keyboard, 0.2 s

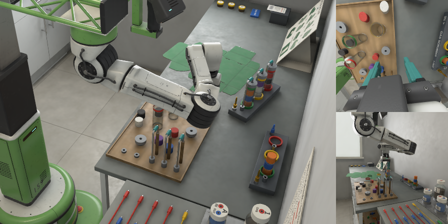R 218 1103 1385, 0 100 0, 95 0 -30, 65. Base. Camera 2121, 4 65 76, 100 -6 0

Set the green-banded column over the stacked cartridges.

> a41 f7 w37 q10
